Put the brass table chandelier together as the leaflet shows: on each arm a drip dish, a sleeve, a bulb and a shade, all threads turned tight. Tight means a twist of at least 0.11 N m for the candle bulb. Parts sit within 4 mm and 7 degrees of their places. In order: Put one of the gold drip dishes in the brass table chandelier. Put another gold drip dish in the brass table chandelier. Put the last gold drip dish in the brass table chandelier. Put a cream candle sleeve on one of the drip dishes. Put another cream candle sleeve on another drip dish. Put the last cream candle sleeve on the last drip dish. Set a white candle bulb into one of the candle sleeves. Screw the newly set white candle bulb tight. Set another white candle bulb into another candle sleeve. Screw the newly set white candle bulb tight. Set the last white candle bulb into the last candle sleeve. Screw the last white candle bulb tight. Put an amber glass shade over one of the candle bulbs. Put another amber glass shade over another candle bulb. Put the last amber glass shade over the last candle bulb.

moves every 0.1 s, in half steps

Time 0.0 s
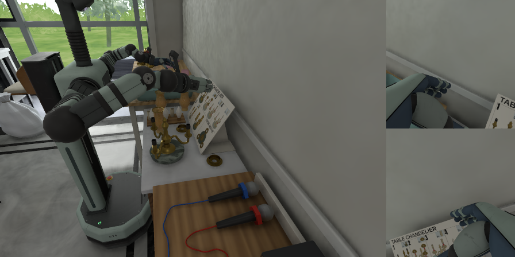C533 R507560430503529596598518492081t513490603i518589604m503590605r489590602e424560348 L464581559578541453448501415081t513510603i518411604m503411605r489410602e355575590

R497498499 L497498499
B499496500
B496484501
L498498496 B492469502
B488455502
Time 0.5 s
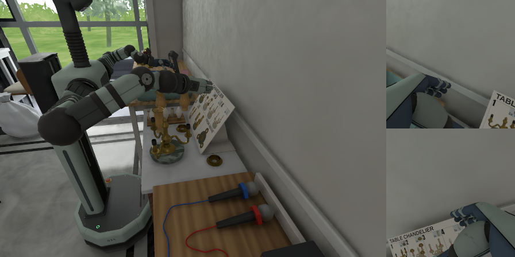C533 R506560424502529596598518492081t513490603i518589604m503590605r489590602e424560341 L464582552578540453448501414081t513510603i518411604m503411605r489410602e354575584

B486447502
B485443502
B486445502
B487453502
B491465502
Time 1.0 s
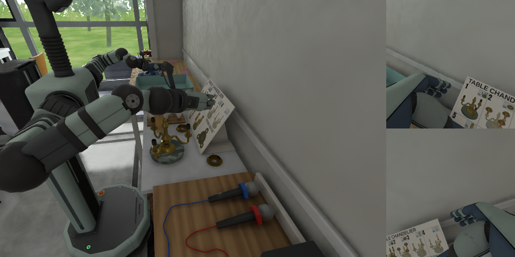C533 R506561396502528596598518493081t513490603i518589604m503590605r489590602e423559314 L462581524579541454449502414081t513510603i518411604m503411605r489410602e352575556

B495481501
hold
hold
R497498508
hold
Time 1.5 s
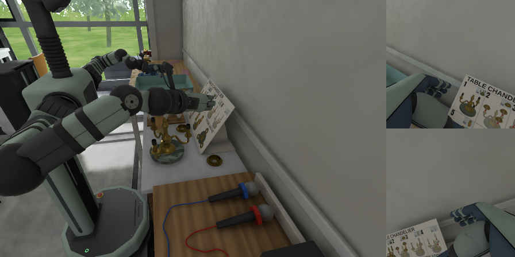C533 R505560393501529596598518493081t513490603i518589604m503590605r489590602e424559309 L462582522579541454449501414081t513510603i518411604m503411605r489410602e351575551

hold
hold
hold
hold
hold
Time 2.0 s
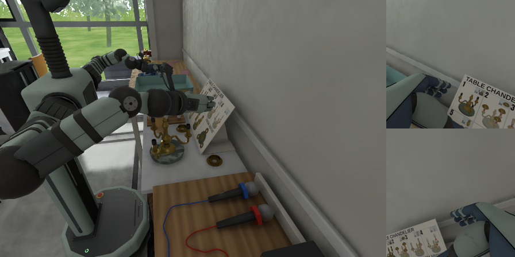C533 R505560392501529596598518493081t513490603i518589604m503590605r489590602e423560309 L462581520579541454449501414081t513510603i518411604m503411605r489410602e352575551

Ri499500500m500494500r500499500
Ri497500500m500472495r500483501
Ri496500500m501453477r501456489
Ri496500500m502455463r502446464
Rm502474466r502462455
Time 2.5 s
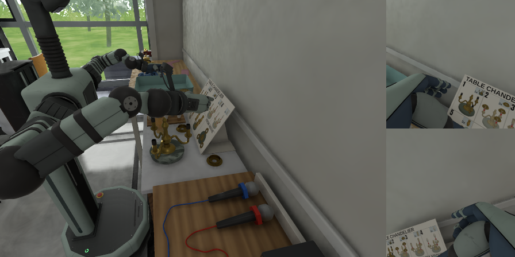C533 R505561392501529596598518493062t513490603i514589604m504540578r491539582e423560309 L462581520579541454449501414081t513510603i518411604m503411605r489410602e352575551

Rm501491480r501485464
Rm500498492
Rm500499495r500500494
R497502503t500501501i500498501m500500496
R495516522493492499500t500504501i500495501
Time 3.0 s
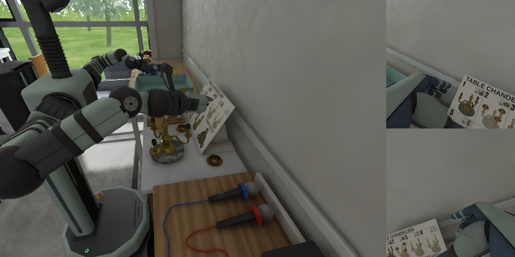C533 R505561393501529596598518493059t513490603i513587605m505536563r491534555e423560309 L461581520579541454449501414081t513510603i518411604m503411605r489410602e352575551

R494532545486484498500
R492550570476472496500t500506501i500496500
R489562586465460492500
R488570598458452486500
R487572601457448482500
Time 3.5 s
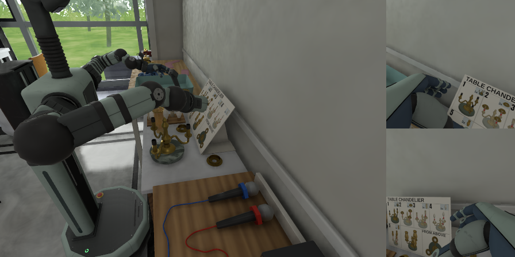C533 R502577413475555579597513521050t513496604i513581605m505537562r491534555e435549319 L462581520579541454449501414081t513510603i518411604m503411605r489410602e352575551

R485572602457446478500
R485570602459444473500t500501499
R483572602462444469500t499500500i500496501
R482572601467448467500t500500499i499500500
R482574601473452466500e549496612
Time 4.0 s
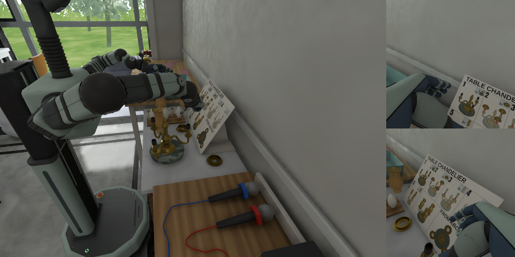C533 R499597438465585538578504562048t513497605i513580605m505537562r491534555e452539347 L462582521579541454449501414081t513510603i518411604m503411605r489410602e352575551

R482574599479458468500i500502500e542508606
R482576599487472477500
R483576596494486487500
R484576593
R485576591
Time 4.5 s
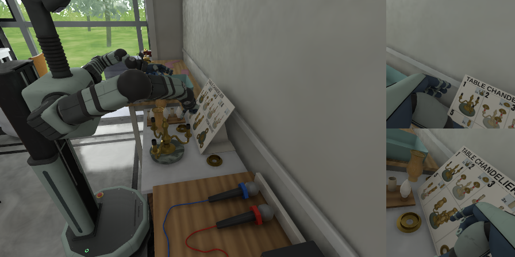C533 R495618464471593524565500576049t513497604i513582606m505537562r491534555e461544373 L461582521579541454449501414081t513510603i518411604m503411605r489410602e351575551

R484576593t500500501
R485574591
R485570586
R488560574
R490546555
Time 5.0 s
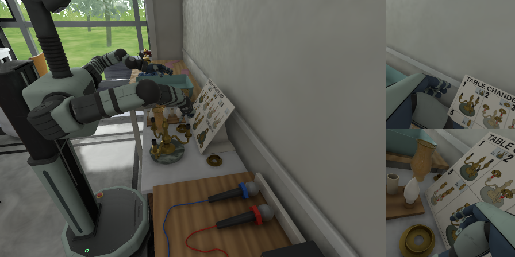C533 R491636487471593524565500576049t513497605i513581606m505537562r491534555e462559396 L461582521579541454449501414081t513510603i518411604m503411605r489410602e352575551

R493530536
R495514518
hold
hold
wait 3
R497496495
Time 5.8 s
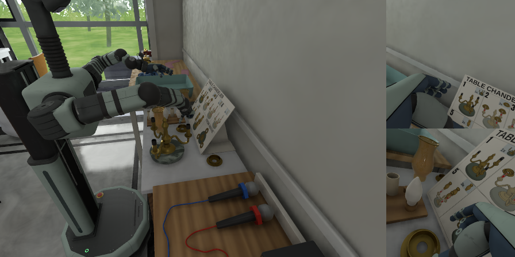C533 R491639490472593525566500575049t513497605i513581606m505537562r491534555e461563401 L461581521579541454449501414081t513510603i518411604m503411605r489410602e352575551

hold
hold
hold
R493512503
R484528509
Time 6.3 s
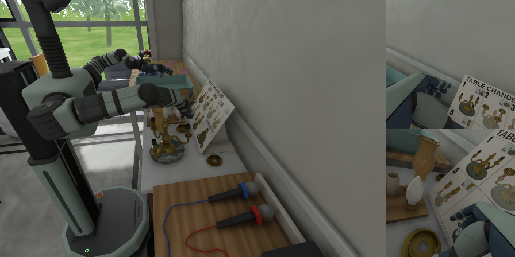C533 R490640490472593525566500575049t513497605i513581606m505537562r491534555e461563401 L461581521579541454449501414081t513510603i518411604m503411605r489410602e352575551

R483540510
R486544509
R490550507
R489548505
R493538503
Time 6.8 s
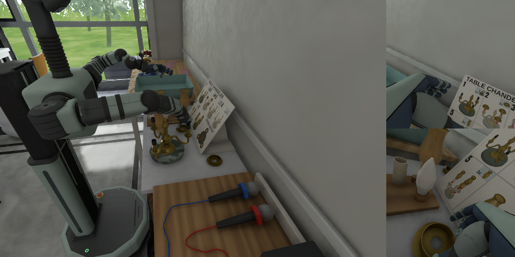C533 R487652493472593525566500575049t513497605i513581606m505537562r491534555e460572405 L461582521579541454449501414081t513510603i518411604m503411605r489410602e352575551

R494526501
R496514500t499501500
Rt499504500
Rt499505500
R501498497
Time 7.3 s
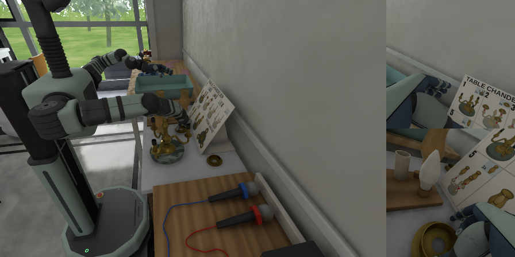C533 R486656494472593524566500576052t513495604i513581606m505537562r491534555e460575406 L461582521579541454449501414081t513510603i518411604m503411605r489410602e352575551

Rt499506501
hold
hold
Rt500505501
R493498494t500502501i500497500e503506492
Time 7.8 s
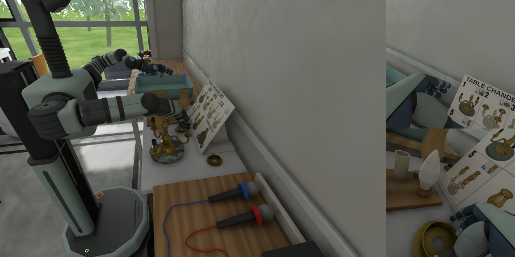C533 R486655493472593525566500575049t512497604i513581606m505537562r491534555e460574406 L461581521579541454449501414081t513510603i518411604m503411605r489410602e352575551

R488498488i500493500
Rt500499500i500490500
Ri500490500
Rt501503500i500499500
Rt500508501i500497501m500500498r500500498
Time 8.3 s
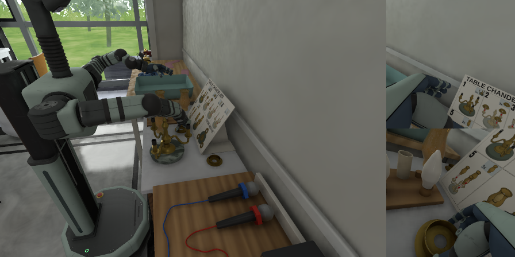C533 R485656492472593525566500575042t513499605i513572606m505537562r491534555e461574404 L461582521579541454449501414081t513510603i518411604m503411605r489410602e352575551

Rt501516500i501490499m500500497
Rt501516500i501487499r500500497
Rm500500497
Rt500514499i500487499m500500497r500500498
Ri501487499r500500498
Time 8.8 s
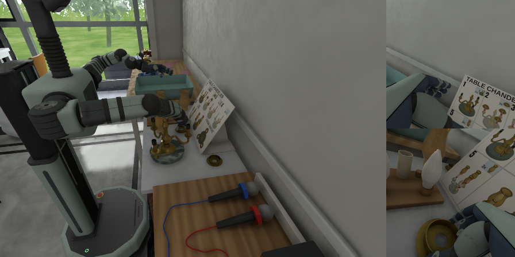C533 R485656492472593525566500575037t513504605i513571606m505537558r491534552e461574404 L461582521579541454449501414081t513510603i518411604m503411605r489410602e352575551

R498494496m500500497r500500498
R498476496r500500498
R499454498
R498434496m500500498r500501498
R499420494
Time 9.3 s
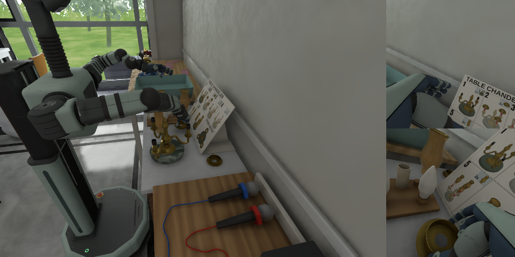C533 R485646492472593525566500575037t512504605i513571606m505537555r491534549e461568402 L462582521579541454449501414081t513510603i518411604m503411605r489410602e352575551

R504398485
R508384474t501513500m500501498r500501499
R513376466
R516384458
R519406450
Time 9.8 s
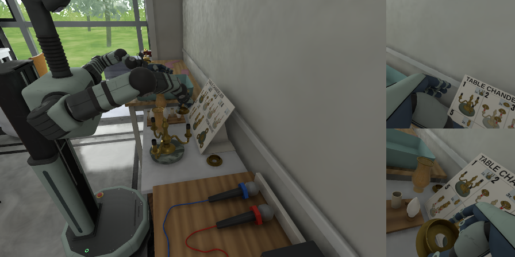C533 R488617484472593525566500575037t512504605i513571606m505538552r491535548e460549393 L461581521579541454449501414081t513510603i518411604m503411605r489410602e351575551

R523430441
R529458429e503484444
R536480420
R538494410
R539496407
